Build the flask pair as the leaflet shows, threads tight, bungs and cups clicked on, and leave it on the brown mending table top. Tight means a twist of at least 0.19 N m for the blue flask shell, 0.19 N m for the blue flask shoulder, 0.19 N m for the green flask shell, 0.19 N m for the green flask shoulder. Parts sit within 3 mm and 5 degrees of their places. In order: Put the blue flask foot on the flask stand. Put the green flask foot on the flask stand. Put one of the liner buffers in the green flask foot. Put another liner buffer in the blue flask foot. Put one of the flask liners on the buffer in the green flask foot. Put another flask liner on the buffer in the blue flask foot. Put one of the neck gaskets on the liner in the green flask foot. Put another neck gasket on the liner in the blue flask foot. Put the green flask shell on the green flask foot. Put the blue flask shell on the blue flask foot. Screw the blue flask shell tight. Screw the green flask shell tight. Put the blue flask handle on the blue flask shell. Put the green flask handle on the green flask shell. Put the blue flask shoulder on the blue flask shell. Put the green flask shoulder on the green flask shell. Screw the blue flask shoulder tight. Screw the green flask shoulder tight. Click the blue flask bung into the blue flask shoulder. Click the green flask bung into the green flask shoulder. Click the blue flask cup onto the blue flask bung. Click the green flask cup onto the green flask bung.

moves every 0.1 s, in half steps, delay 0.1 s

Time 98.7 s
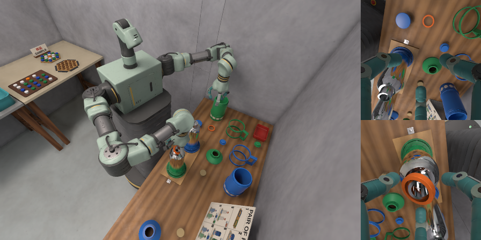C552 R505693349492600504470494595068t500458647i536521647m464521647e452633306 L562676424499600500594501535061t500539647i534481647m466481647e570636491

R504502496515500529500
R502502496515500527500
R502502496513500527500
R500502496513500525500
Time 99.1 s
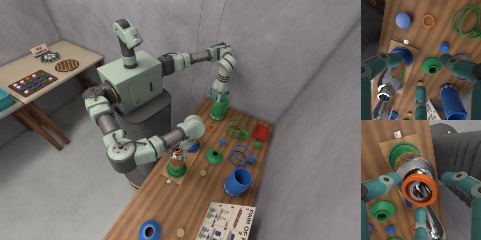C552 R505693349475596513473480594068t500458647i536521647m464521647e457633309 L562676424499600500594501535061t500539647i534481647m466481647e570636491

R502502496511500523500
R502500496511500521500
R500500498509500518500
R500500498507500516500
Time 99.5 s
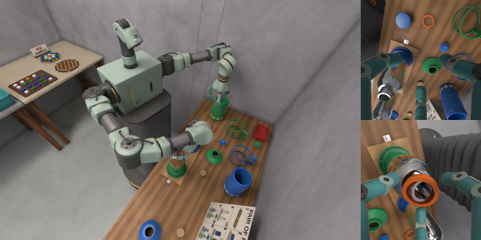C552 R506694348462590519476470592068t500458647i536521647m464521647e462633312 L562676424499600500594501535061t500539647i534481647m466481647e570636491

R498500498505500512500
R498498498504500508500
hold
hold
